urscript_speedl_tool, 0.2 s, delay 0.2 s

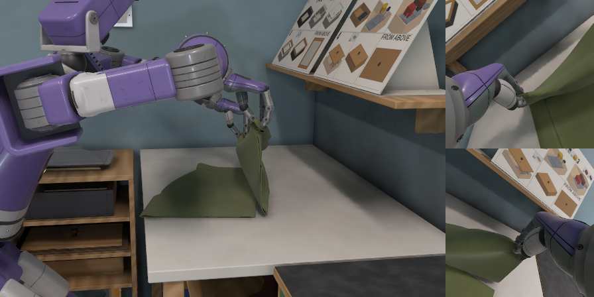R 95 232 1319, 30 96 0, 96 -30 2, 0, tips 16 36 125, 22 51 126, 5 51 127, -12 47 122. L 70 348 1717, 29 96 0, -96 29 -2, 0, tips 15 -35 125, 21 -50 126, 2 -50 127, -12 -47 122. Base. Camera 463, 0 22 98, 100 -1 0

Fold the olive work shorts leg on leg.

speedl(in_tool([0.079, 0.033, 0.011, 0.01, -0.01, -0.03]), a=5) # right
rq_move(254) # right
set_thumb([0.000, 0.000, 0.000]) # right
set_index([0.000, 0.000, 0.000]) # right
set_middle([0.000, 0.000, 0.000]) # right
set_ring([0.000, 0.000, 0.000]) # right
speedl(in_tool([-0.077, -0.012, 0.004, 0.04, -0.04, -0.01]), a=5) # left
rq_move(255) # left
set_thumb([0.000, 0.000, 0.000]) # left
set_index([0.000, 0.000, 0.000]) # left
set_middle([0.000, 0.000, 0.000]) # left
set_ring([0.000, 0.000, 0.000]) # left
set_base([-0.045, -0.044, -0.05])
